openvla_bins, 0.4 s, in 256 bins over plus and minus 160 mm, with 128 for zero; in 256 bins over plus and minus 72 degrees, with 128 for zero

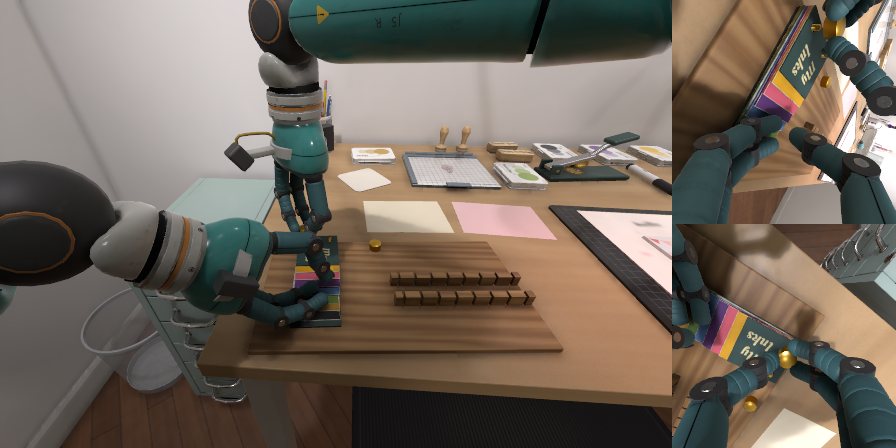R -43 2 398, 0 82 57, -57 -47 67, 7, tips 0 -12 145, 12 12 147, -12 13 146. L -23 70 329, 65 30 69, 49 -87 -8, 7, tips 0 13 145, 12 -10 146, -12 -12 147. Base. Head -1 35. Camera 286, 0 -82 -57

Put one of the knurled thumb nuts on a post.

128 134 132 128 129 129 0 128 128 128 128 128 128 128 128 128 128 128 128 128 128 128 18 128 128 128 128 126 128 128 128 128 128 128 128 128 128
